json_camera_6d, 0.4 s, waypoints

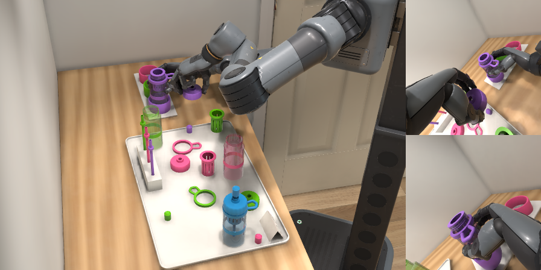R -139 -156 1901, -57 70 -44, -81 -37 45, 51, tips 17 13 124, 27 80 125, 6 80 125, -14 43 57. L -32 -139 1778, 0 78 63, 99 7 -9, 50, tips 17 -12 123, 26 -79 125, 6 -80 124, -14 -42 57. Camera 1183, 0 -77 -64
{"right": {"position": [-0.139, -0.156, 1.901], "rotation": [-0.150, -0.613, -0.775, -0.809, -0.374, 0.453], "gripper": 0.051, "thumb": [0.017, 0.013, 0.124], "index": [0.027, 0.080, 0.125], "middle": [0.006, 0.080, 0.125], "ring": [-0.014, 0.043, 0.057]}, "left": {"position": [-0.032, -0.139, 1.778], "rotation": [0.117, -0.627, 0.770, 0.993, 0.074, -0.091], "gripper": 0.050, "thumb": [0.017, -0.012, 0.123], "index": [0.026, -0.079, 0.125], "middle": [0.006, -0.080, 0.124], "ring": [-0.014, -0.042, 0.057]}}

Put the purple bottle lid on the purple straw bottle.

{"right": {"position": [-0.139, -0.156, 1.901], "rotation": [-0.150, -0.614, -0.775, -0.810, -0.373, 0.453], "gripper": 0.036, "thumb": [0.019, 0.043, 0.117], "index": [0.026, 0.065, 0.123], "middle": [0.006, 0.066, 0.121], "ring": [-0.013, 0.043, 0.057]}, "left": {"position": [-0.112, -0.211, 1.818], "rotation": [-0.300, -0.604, 0.739, 0.954, -0.192, 0.231], "gripper": 0.036, "thumb": [0.018, -0.028, 0.122], "index": [0.026, -0.071, 0.124], "middle": [0.006, -0.071, 0.122], "ring": [-0.013, -0.043, 0.056]}}
